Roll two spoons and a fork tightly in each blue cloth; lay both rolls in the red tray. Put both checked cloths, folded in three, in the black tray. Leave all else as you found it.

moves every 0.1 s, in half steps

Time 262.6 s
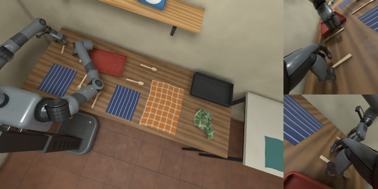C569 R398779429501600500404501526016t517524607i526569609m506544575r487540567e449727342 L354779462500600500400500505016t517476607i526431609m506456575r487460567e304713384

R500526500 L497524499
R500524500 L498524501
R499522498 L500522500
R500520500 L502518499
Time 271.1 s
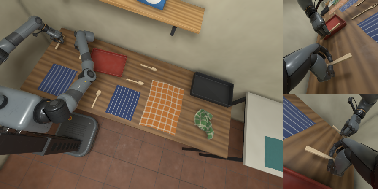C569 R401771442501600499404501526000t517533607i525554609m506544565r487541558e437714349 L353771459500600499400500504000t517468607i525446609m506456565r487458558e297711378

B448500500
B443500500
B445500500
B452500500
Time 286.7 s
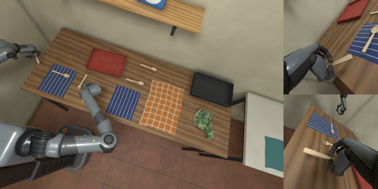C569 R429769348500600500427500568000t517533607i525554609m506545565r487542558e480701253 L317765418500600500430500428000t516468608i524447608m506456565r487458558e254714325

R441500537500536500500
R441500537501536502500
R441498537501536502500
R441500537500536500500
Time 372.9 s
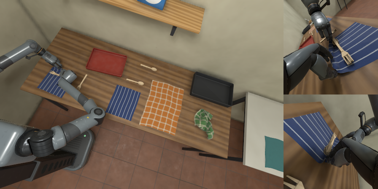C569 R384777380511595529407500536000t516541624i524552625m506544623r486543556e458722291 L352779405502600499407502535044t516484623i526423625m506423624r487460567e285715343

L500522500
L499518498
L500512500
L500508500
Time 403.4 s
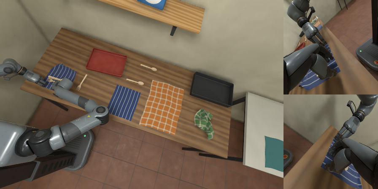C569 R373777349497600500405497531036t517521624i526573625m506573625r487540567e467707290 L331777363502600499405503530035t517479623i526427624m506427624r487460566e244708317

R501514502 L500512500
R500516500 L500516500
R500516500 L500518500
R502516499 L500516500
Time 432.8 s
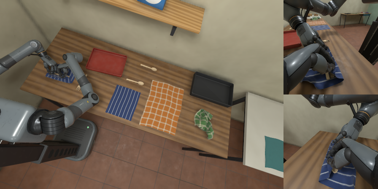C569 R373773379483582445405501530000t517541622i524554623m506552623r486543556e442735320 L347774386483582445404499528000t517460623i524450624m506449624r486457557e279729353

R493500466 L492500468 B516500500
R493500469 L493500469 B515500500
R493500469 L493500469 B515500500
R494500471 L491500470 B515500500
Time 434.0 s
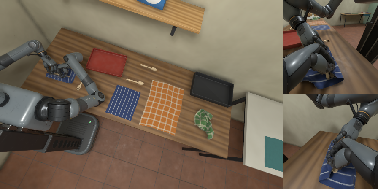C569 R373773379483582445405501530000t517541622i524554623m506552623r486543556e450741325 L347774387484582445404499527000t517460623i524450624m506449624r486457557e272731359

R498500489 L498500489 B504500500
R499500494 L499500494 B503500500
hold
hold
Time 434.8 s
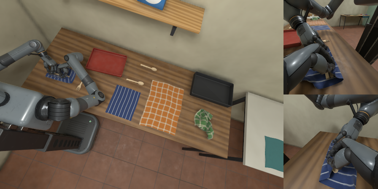C569 R373773379482579441405501530000t517541622i524554623m506552623r486543556e451741326 L347774387483579442404499527000t517460623i524450624m506449624r486457557e272731360

R500502504483500506500 L502500503483500506500
R500502504483500506500 L500502504481500507500
R502502503482500504500 L500502504480500505500
R501502502482500504500 L501502502480500505500
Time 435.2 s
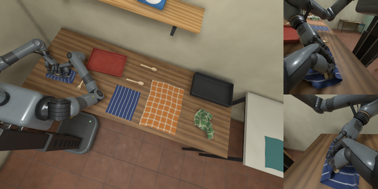C569 R373773380479569431405501530000t517541622i524554623m506552623r486543556e448741329 L347774387479569430404499527000t517460623i524450624m506449624r486457557e276731363

R501502502480500505500 L501500502480500505500e517492520
R502502503480500505500 L501502502483500506500e513484525
R500502504483500506500 L500502504483500506500
R499502503483500506500 L501502502480500505500e518490522
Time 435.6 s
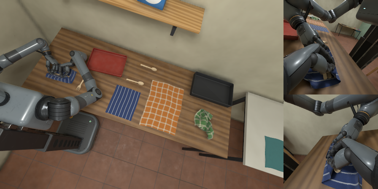C569 R373774380477559423404501530000t517541622i524554623m506552623r486543556e445741331 L347774387477559423404499528000t517460623i524450624m506449624r486457557e280730367

R501502502482500504500 L501502502480500505500e518486524
R501502502482500504500 L500502504481500507500
R502502503482500504500 L501502502483500506500e520492521
R501502502483500506500 L500502500484500505500
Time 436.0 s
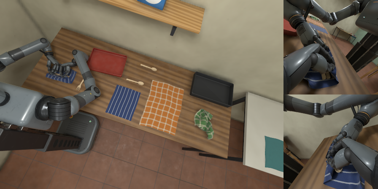C569 R373774381475546415404502529000t517541622i524554623m506552623r486543556e442740334 L347774387474545414404498528000t517460623i524450624m506449625r486457557e284727372

R501502502486500504500 L499500503486500504500e517492516
R500500500489500502500 L501500502489500502500
R500500500494500501500 L501500502494500501500
R500500500
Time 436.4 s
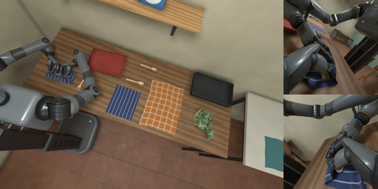C569 R373774381474539412404502529000t517541622i524554623m506552623r486543556e440740336 L347774388474538411404498528000t517460623i524450624m506449625r486457557e287726374

L501500497498500501500i499507497
hold
L500500500
hold
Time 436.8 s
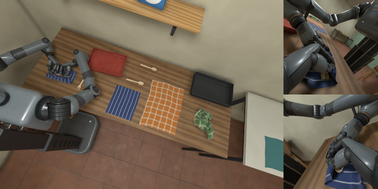C569 R373774381474539412404502529000t517541622i524554623m506552623r486543556e440740336 L347774388474537411404498528000t517460623i524450624m506449625r486457557e287727374

L499500503t501491496i500503498m500504497r500501501
L500500504t500506500i501489502m500489500r500502504
L501500509t500522501i502477501m500481500r500502508
L500498512t500527501i502475501m500477500r500500507
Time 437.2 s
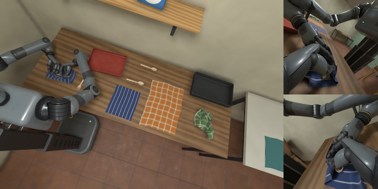C569 R373774381474539412404502529000t517541622i524554623m506552623r486543556e440740336 L348774389474537411404498528018t517471624i525435626m506436624r487459562e288726374

L500498514i501485499m500480500r500500506
L500498514i501489499r500501503e508488514
L498496513m500494500r500501502e507482515
L498494513502500499500e504482514
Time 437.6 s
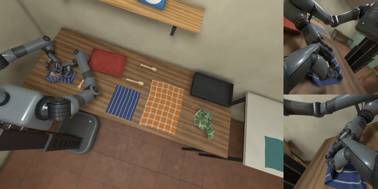C569 R373774381474539412404502529000t517541622i524554623m506552623r486543556e440740336 L347773392474537411404498528049t517486623i527420625m506421624r487460566e290724377

L498494513503500498500i500499500
L498492513504500500500
L498492513504500500500
L498492513504500500500
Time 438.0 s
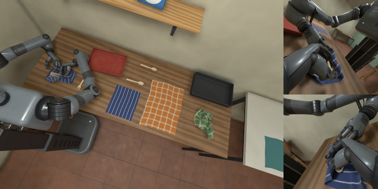C569 R373774381474539412404502529000t517541622i524554623m506552623r486543556e440740336 L347772395474540412404498528050t517486623i527420625m506420624r487460567e290722378

L500490512506500499500
L499488510508502497500
L499488510510502496500
L501488509510500496500
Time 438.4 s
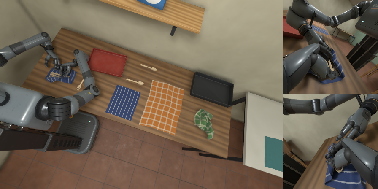C569 R373774381474539412404502529000t517541622i524554623m506552623r486543556e440740336 L347770397474545415404498529050t517486623i527420625m506420624r487460567e290721379

L501488509510498496500
L501488509508500497500
L500488507508500497500
L501488509510500496500
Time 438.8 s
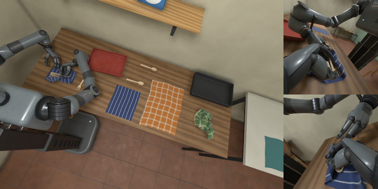C569 R373774381474539412404502529000t517541622i524554623m506552623r486543556e440740336 L347768399476552418404499528050t517486623i527420625m506420624r487460567e288719379

L501488509509500499500
L500490507508500497500
L500492504506500499500
L499494503
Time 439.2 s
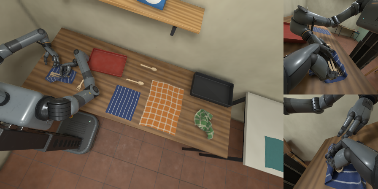C569 R373774381474539412404502529000t517541622i524554623m506552623r486543556e440740336 L347766401476557421404498528050t517486623i527420625m506420624r487460567e286718379

L499496503502500499500
hold
hold
Lt500499500
R501500497504502500500 L499498498504496502500t500493500i499506500m500506500
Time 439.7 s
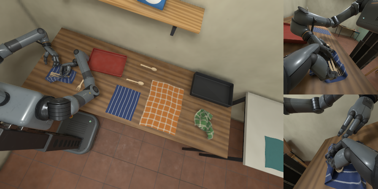C569 R373774381474539412404502529000t517541622i524554623m506552623r486543556e440740336 L347766401476557422404499528049t517486623i527420625m506420624r487460567e286717379

R500498496509502499500 L499496498509492504500t500488500i499512500m500511500
R499496491514504500500 L496494498516488507500t500497500i500501500m500501500
R500494488519506500500 L495494496519484507500t500492499i500503499m500502499r500500498
R502496487522506498500 L493492497521482508500t500499500i500504500m500503500r500501500
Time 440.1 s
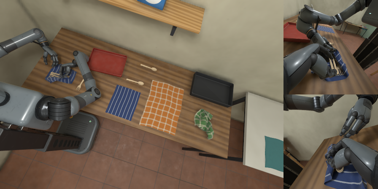C569 R373773379471548417405499532000t517541622i524554623m506552623r486543556e443742331 L347765401480564426402492519036t517478623i526426625m506425624r487460566e279715377

R500496488522504498500 L493492497521482508500t500498500i500504500m500504500r500500501
R501496490521504499500 L493492497521482508500t500498501i500504501m500504501r500500501e452474480
R501496490521506499500 L493494497521482508500t500498500i500501500m500501500
R500496488521506499500 L495494496521482508500t500492498i500504499m500503499r500500498
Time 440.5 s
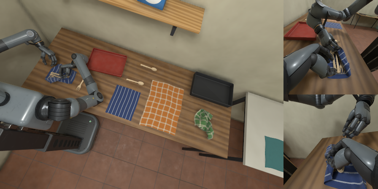C569 R373773377469561427407495535000t517541622i524554623m506552623r486543556e448744325 L345764401485575435401484504028t517475624i526431625m506430625r487460567e269710372

R502496487520504497500 L497494495521482508500t500499500i500502500m500501500r500500499
R502496487521504496500 L496494493521484508500t500495499i500503499m500503499r500500499
R500498488522506498500 L495494496521484508500t500503501i500499500m500500501r500500501
R499498487521506499500 L498496497522482510500
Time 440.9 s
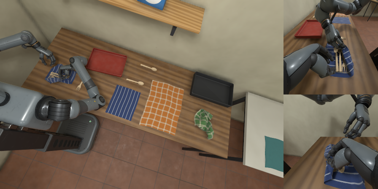C569 R373773375468573439408491538000t517541622i524554623m506552623r486543556e452745318 L344763401488584446403479489021t517471623i525434624m506433624r487460566e261705367

R502498487521504499500 L500498496522482510500
R502498487521504499500 L499498494520482509500
R500500486521504499500 L500500496519480507500
R500500486521504499500 L501500494518478506500
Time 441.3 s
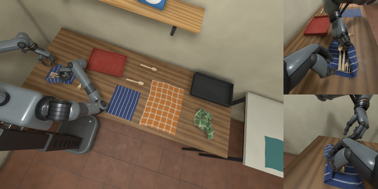C569 R373773373467581452409486539000t517541622i524554623m506552623r486543556e455746311 L344763401489590458407475472025t517474623i525432624m506432625r487460566e255701363

R502500487522504501500 L501500494514476503500
R502502487523504502500 L503500493512474504500
R502502487523502502500 L503502493512474504500
R502502487521500503500 L503502493514476503500
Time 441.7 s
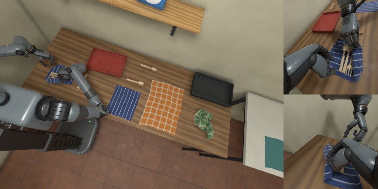C569 R373773371465588468410478538000t517541622i524554623m506552623r486543556e457747303 L345763400493594466415476452025t517474623i525432624m506432625r487460566e252698359

R500502488521500503500 L506502494514476503500
R502502487521502503500 L506502494512474504500
R502502487521502503500 L507504493511474503500
R502502487522500505500 L507504493514474503500
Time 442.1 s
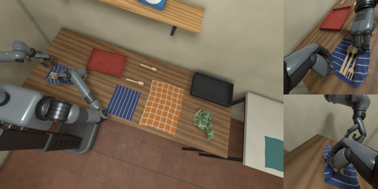C569 R373774369463591482411470535000t517541622i524554623m506552623r486543556e458747295 L346763399496597474426480435025t517474623i525432624m506432625r487460566e250698356

R502504487522500505500 L507506493514474503500
R503504486521502503500 L507506493512474504500
R502504487521502503500 L509504492512474504500
R500504486521502503500 L510504494514474503500
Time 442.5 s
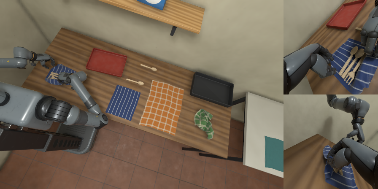C569 R374774366460591497413462530000t517541622i524554623m506552623r486543556e459747286 L348765397498598483441485421025t517474623i525432624m506432625r487460566e250703354

R502506485521500503500 L510506494514474503500
R500506486521500503500 L512510493511476503500
R502506487522502505500 L516512492511476503500
R502506487522502505500 L524518490510478501500
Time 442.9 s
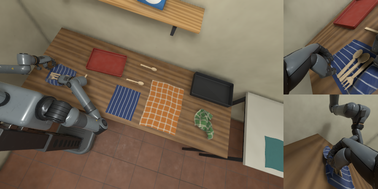C569 R374776364457589513414455524000t517541622i524554623m506552623r486543556e459746277 L351766396498600491457491410025t517474623i525432624m506432625r487460566e253713353

R503506486521500503500 L529522487509482499500
R502504487521500503500 L533526484507482500500
R502506487521502503500 L532526487506484499500
R502506487518502503500 L530522488506486499500
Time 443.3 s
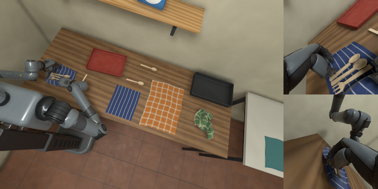C569 R374777362455585527415450517000t517541622i524554623m506552623r486543556e459744270 L358772393499600497470497405025t517474623i525432624m506432625r487460566e261725354

R501504490515500502500 L524520490504488500500e528530504
R500502493513500502500 L516514492504492500500
R500502496508500502500 L511510495
L505506497500498500500
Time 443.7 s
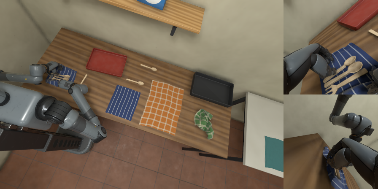C569 R374777360454582535416447513000t517541622i524554623m506552623r486543556e459742265 L362775391500600500476500403025t517474623i525432624m506432625r487460566e266730354

L502502499500498500500
L500500500
hold
R502500499
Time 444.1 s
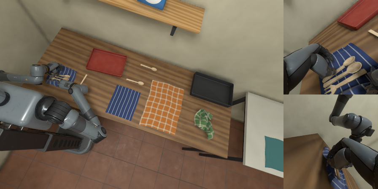C569 R374777360454581535416447513000t517541622i524554623m506552623r486543556e459742266 L362775391500600500476500403025t517474623i525432624m506432625r487460566e266730354

L500502500
R500500500 L502506499500498500500
L503512498500496500500
L505514497500494500500
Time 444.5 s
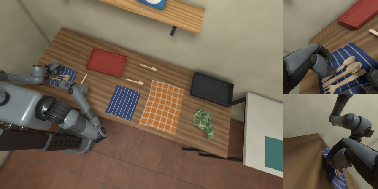C569 R374777360454581535416447513000t517541622i524554623m506552623r486543556e459742266 L362777391500600500478500402025t517474623i525432624m506432625r487460566e267731354

L505514497500494500500
L505516497500496500500
L505516497500496500500
L504514500500496500500
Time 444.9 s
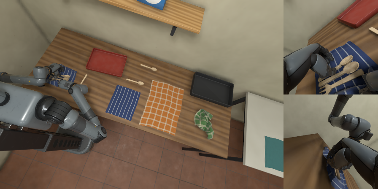C569 R374777360454581535416447513000t517541622i524554623m506552623r486543556e459742266 L364780390500600500481500402025t517474623i525432624m506432625r487460566e269734353

L502512503500496500500
L502510503
L502508503
L501506502
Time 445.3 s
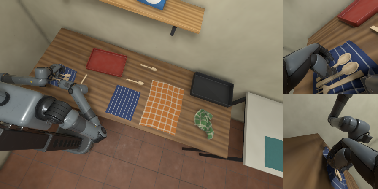C569 R374777360454581535416447513000t517541622i524554623m506552623r486543556e459742266 L364782391500600500483500401026t517474623i525432624m506432625r487460566e270735353

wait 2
L500500500
hold
Li500499500m500501499
Lt500495500i500503500m500505499
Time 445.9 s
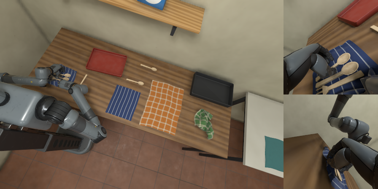C569 R374777360454581535416447513000t517541622i524554623m506552623r486543556e459742266 L364783391500600500483500401026t517474623i525432624m506432624r487460566e270735352

Lm500505500
L501500497
Lt500496500i500504500m500504500
Lt500497500m500505500
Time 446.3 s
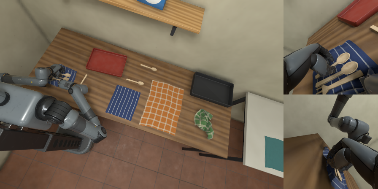C569 R374777360454581535416447513000t517541622i524554623m506552623r486543556e459742266 L364783391500600500483500401015t517469623i525436624m506438624r487460566e270735352

L499500498t500496500i500503500m500505500
Lt500496500i500504500m500505500
Lt500496500m500505500
Lt500501500i500504500m500500499
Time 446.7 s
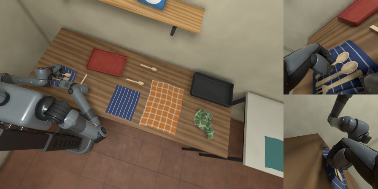C569 R374777360454581535416447513000t517541622i524554623m506552623r486543556e459742266 L364783390500600500483500401008t517466624i525440624m506442625r487460566e270735352

Li500504501m500499500
hold
Lt500496499i500500499m500502499
Lt500491498i500501498m500504498r500500498
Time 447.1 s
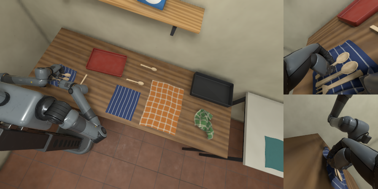C569 R374777360454581535416447513000t517541622i524554623m506552623r486543556e459742266 L364783390500600500483500401008t517467624i524442625m506442624r487460566e270735352

Lr500500497
Lt501493498i500502499m500503499
Li500503499r500500497
Lr500500497
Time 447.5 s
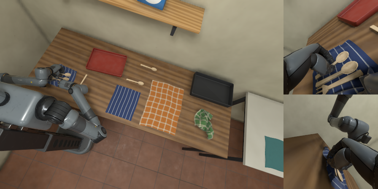C569 R374777360454581535416447513000t517541622i524554623m506552623r486543556e459742266 L364783390500600500483500401006t517464623i525441624m506442624r487460563e270735352

L500496500t500495499
L500492500r500500497
L499488498
L499484494
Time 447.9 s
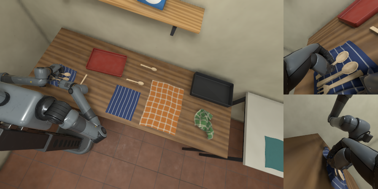C569 R374777360454581535416447513000t517541622i524554623m506552623r486543556e459742266 L364781390500600500483500401006t517465624i525442624m506443624r487460559e270735352

L498482489500504500500t501494498r500499499
L497486488500508500500
L496490486500510500500
L496492486500508500500r500499499e487486501
